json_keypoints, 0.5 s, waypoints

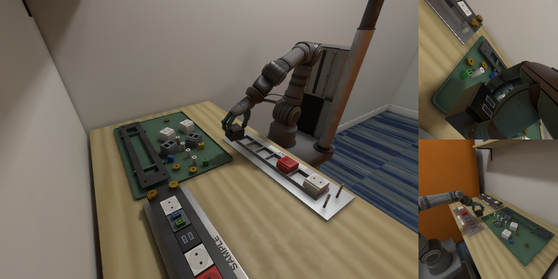R 431 90 110, 11 -13 -98, 99 -8 13, 47, tips 12 10 104, 17 69 105, 3 69 105. Base. Camera 790 554 453, -40 -73 -55, -87 50 -3
{"arm": {"points": [417.5, 105.8, 227.9, 398.3, 92.3, 105.6, 464.2, 87.2, 113.9], "thumb": [12.5, 9.8, 104.5], "index": [17.4, 68.6, 105.5], "middle": [3.1, 69.4, 105.2]}, "base": [0.0, 0.0, 0.000]}

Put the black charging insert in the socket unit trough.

{"arm": {"points": [346.0, 178.6, 205.5, 334.3, 164.1, 84.1, 385.8, 164.1, 90.2], "thumb": [14.5, 35.8, 99.3], "index": [16.9, 52.2, 103.1], "middle": [3.5, 60.6, 104.1]}, "base": [-0.2, 0.0, 0.000]}
